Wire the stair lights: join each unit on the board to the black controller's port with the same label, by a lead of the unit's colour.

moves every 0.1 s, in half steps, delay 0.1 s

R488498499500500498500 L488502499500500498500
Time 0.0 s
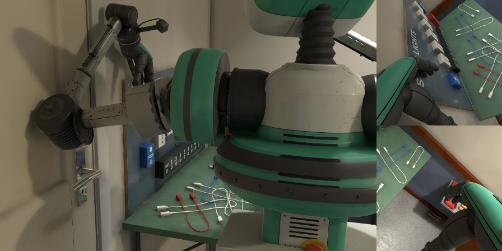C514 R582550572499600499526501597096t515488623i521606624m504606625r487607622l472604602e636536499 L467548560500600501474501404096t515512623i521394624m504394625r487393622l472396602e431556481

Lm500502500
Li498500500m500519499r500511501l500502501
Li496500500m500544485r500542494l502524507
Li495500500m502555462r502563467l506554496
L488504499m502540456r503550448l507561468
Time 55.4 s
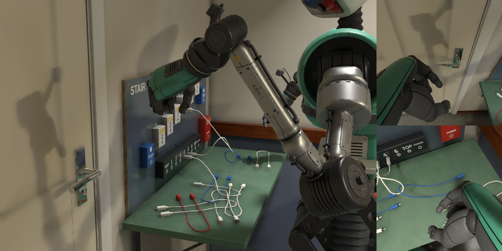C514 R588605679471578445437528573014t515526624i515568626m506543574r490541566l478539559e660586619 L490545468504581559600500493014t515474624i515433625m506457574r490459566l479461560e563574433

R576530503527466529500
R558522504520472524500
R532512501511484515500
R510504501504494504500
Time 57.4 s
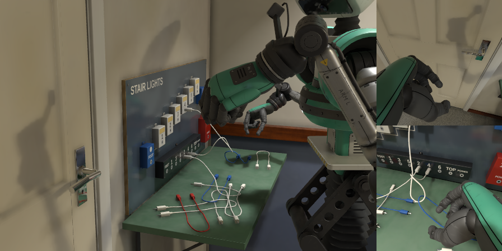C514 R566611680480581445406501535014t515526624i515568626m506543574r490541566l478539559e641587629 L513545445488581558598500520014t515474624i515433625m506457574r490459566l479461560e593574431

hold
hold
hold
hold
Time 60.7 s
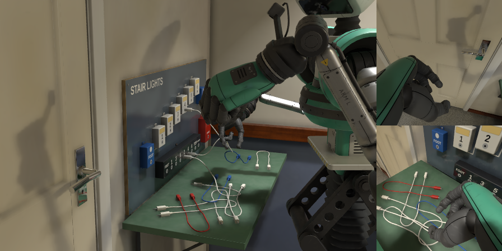C514 R536609622510581442401505490014t515526624i515568626m506543574r490541566l478539559e636581643 L513545445488581558598500520014t515474624i515433625m506457574r490459566l479461560e593573431

R444502473502508498500e458468558
R447504471502508496500e454462558
R451508471502510496500e452456558
R456510474504510496500e452448556
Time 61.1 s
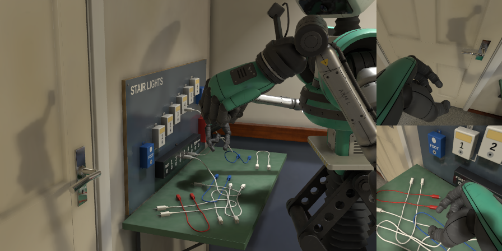C514 R524610617510582443400509495014t515526624i515568626m506543574r490541566l478539559e626573656 L513545445488581558598500520014t515474624i515433625m506457574r490459566l479461560e593573431

R462516480504510496500e451442554
R467518487504512496500e451432550
R474522498506514497500e451424546
R479522508506514499500e452414542
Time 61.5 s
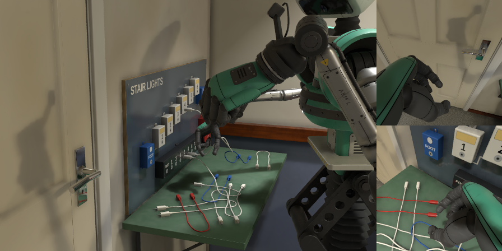C514 R516613613508583445401512503014t515526624i515568626m506543574r490541566l478539559e615559667 L513545445488581558598500520014t515474624i515433625m506457574r490459566l479461560e593573431

R484524521506514499500e453412534
R489522533506516499500e455408526
R495518548508516499500e460396520
R498512562506518501500e461394512
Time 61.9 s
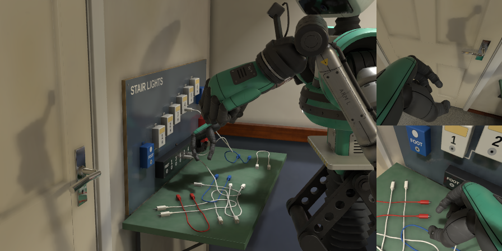C514 R513618619504586449402513515014t515526624i515568626m506543574r490541566l478539559e606539673 L513545445488581558598500520014t515474624i515433625m506457574r490459566l479461560e593574431

R496498560497516510500e474408504 Le498500500
R497484528482508524500
R502470484467496533500
R517464443457484534500e514510501 Le500500500
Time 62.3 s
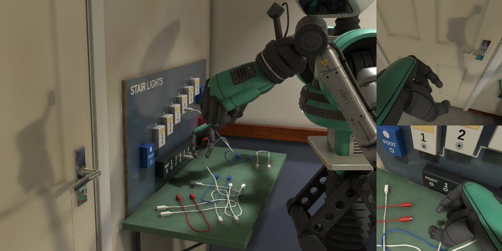C514 R512617627489582444403503522014t515526624i515568626m506543574r490541566l478539559e603525674 L513545445489581558598500520014t515474624i515433625m506457574r490459566l479461560e593574431

R538460421449474529500e518526500
R559454407444464523500e516528502 Le502498500
R585454408442456515500e512522501
R607454410443450507500e506524499
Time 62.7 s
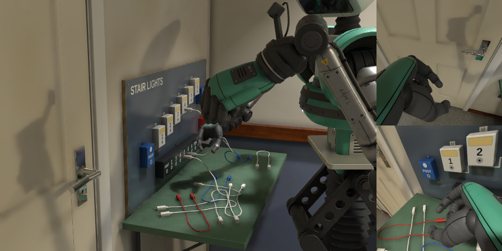C514 R521607609490553416401487504014t515526624i515568626m506543574r490541566l478539559e606530674 L513545445488581558598500520014t515474624i515433625m506457574r490459566l479461560e593573431

R626452420444440501500e502524498
R637454429452430501500e498528498
R634460442468424515500
R617472455484424537500
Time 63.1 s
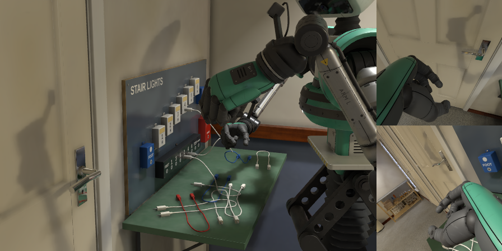C514 R549596592529521407408479466014t515526624i515568626m506543574r490541566l478539559e606535674 L513545445489581558598500520014t515474624i515433625m506457574r490459566l479461560e593574431

R593482469496428558500
R576498481502432568500e476518500
R565510496502434568500e470514497
R561520510503428573500e466510497
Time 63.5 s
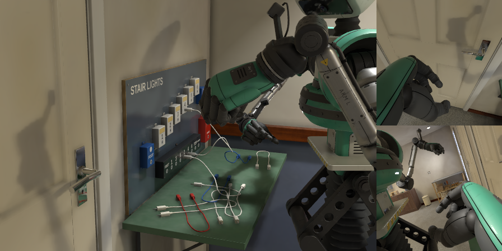C514 R568594587559536428447451431014t515526624i515568626m506543574r490541566l478539559e603538673 L513545445489581558598500520014t515474624i515433625m506457574r490459566l479461560e593573431

R550528523503428569500e466508497
R531532531504434559500e466504497
R516532538507438553500e470502497
R506530545507442551500e470496495
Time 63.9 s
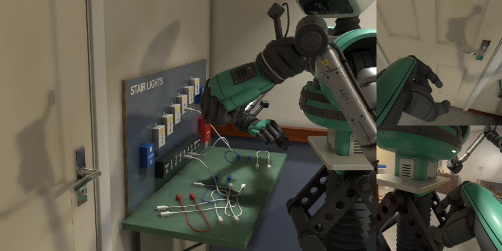C514 R579601593563568463512444418014t515526624i515568626m506543574r490541566l478539559e597539673 L513545445489581558598500520014t515474624i515433625m506457574r490459566l479461560e593574431

R497530550508444545500
R487526551510446541500
R479522552511450537500e476492496
R471516551511452533500e476486498
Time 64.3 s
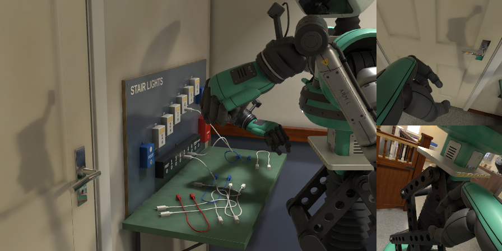C514 R577608606547588491559461429014t515526624i515568626m506543574r490541566l478539559e592537672 L513545445488581558598500520014t515474624i515433625m506457574r490459566l479461560e593573431

R469510549513456529500e476486496
R468508545514460525500e484490498
R468502543514466521500e484490496
R468500539512470519500e486490497
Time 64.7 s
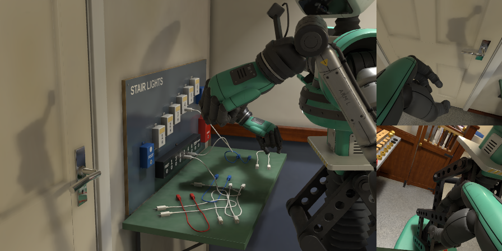C514 R570610617528595512584482449014t515526624i515568626m506543574r490541566l478539559e589535672 L513545445489581558598500520014t515474624i515433625m506457574r490459566l479461560e593573431

R471498535513474515500e486490497
R473496530511478513500e488490497
R478496524509482511500e490490497
R484496519507486509500
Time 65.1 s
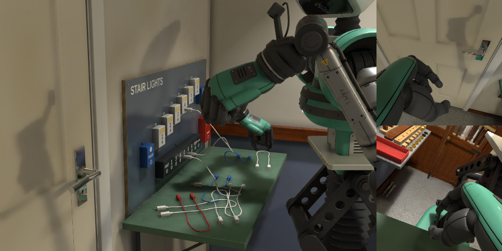C514 R564610625514596524593495464014t515526624i515568626m506543574r490541566l478539559e587532671 L513545445488581558598500520014t515474624i515433625m506457574r490459566l479461560e593573431

R489496513505490507500
R491498507504494504500
R496498504
hold
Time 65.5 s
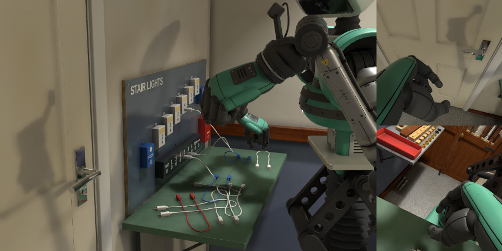C514 R561610628509596528595500470014t515526624i515568626m506543574r490541566l478539559e586532671 L513545445488581558598500520014t515474624i515433625m506457574r490459566l479461560e593573431

hold
R492510519510498497500
R484524545520496496500
R481534573529496495500
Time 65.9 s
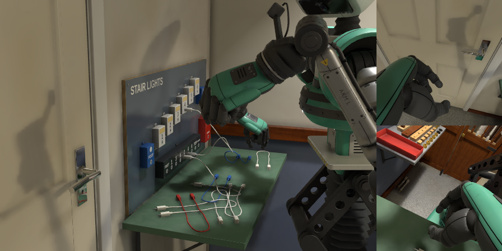C514 R560611631510594533596500471014t515526624i515568626m506543574r490541566l478539559e584533671 L513545445488581558598500520014t515474624i515433625m506457574r490459566l479461560e593573431

R481540595531496493500
R490538610527494495500
R497534616520494496500e516502506
R507530619514496497500e525498508
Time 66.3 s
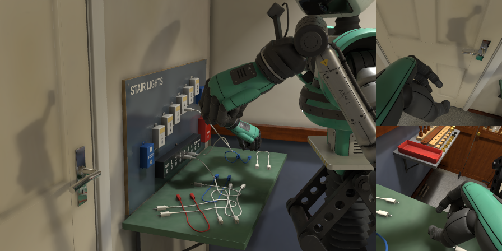C514 R558619652512585550597501475014t515526624i515568626m506543574r490541566l478539559e584534671 L513545445489581558598500520014t515474624i515433625m506457574r490459566l479461560e593573431

R511526620510498499500e531502509
R515522620506498499500e541508510
R519522620504496498500
R521526621
